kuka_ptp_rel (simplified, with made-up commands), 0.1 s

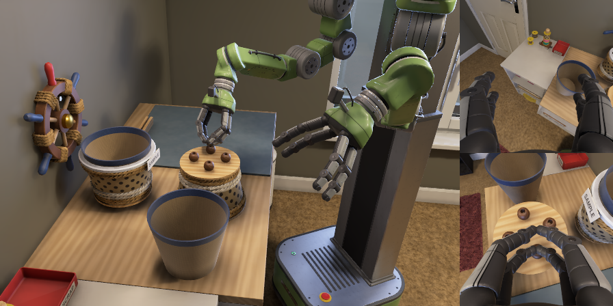R joints -14 -22 87 45 48 -89 84, 581 26 995, 45 48 -75, 74 -67 0, 0, tips 19 -5 147, 18 7 147, -18 5 146, -18 -6 145. L joints 44 -9 90 53 69 -110 95, 556 472 1177, 79 0 -61, 0 -100 0, 126, tips 18 74 147, 18 -74 147, -18 -74 147, -18 74 147. Torso joints 721. Base. Camera 933 1033 1613, -32 -79 -53, -93 37 2

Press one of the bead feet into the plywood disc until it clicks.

R: GRIP(0.1)
L: PTP_REL {A1 -0.02, A2 -0.05, A3 0.05, A4 0.04, A5 -0.01, A6 -0.03, A7 0.04}
